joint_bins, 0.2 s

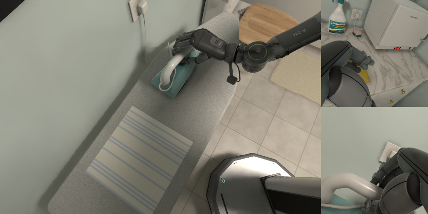R joints -35 48 114 -48 -43 114, 383 -670 1005, 60 -30 -74, 50 -57 65, 20, tips 18 38 148, 24 77 149, 4 75 149, -15 73 145, -33 76 130. L joints 11 34 110 35 -57 73, 677 346 1102, 45 -68 -58, -80 -59 7, 114, tips 18 13 147, 25 -124 148, 5 -124 149, -15 -125 145, -33 -123 122. Torso joints 925. Camera 515 -291 1577, -3 -34 -94, -97 22 -4

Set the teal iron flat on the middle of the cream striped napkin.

127 135 141 140 117 120 11 128 128 128 128 129 128 128 128 128 128 128 128 128 128 128 128 128 128 128 129 128 255 128 128 128 128 128 128 128 128 128 128 128 128 128 128 128 128
